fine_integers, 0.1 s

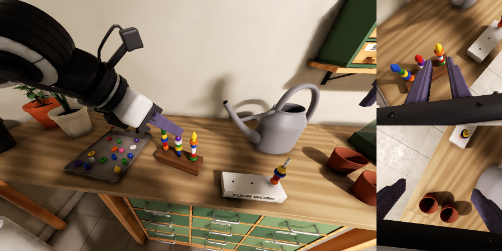R 392 -387 328, 0 0 -100, 94 34 0, 128. L 425 77 242, 51 -44 -74, -65 -76 0, 28. Base. Head 6 35. Camera 158 9 443, 81 9 -57, 10 -99 0
39222,-38668,32754,18071,25698,11,12800,42521,7691,24242,25477,-9507,9800,2788,0,0,0,1045,6110

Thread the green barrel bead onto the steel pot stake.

39218,-38685,32735,18070,25690,-12,12800,43524,13796,22928,25956,-9054,9618,2788,-7,-1,3,1050,6108
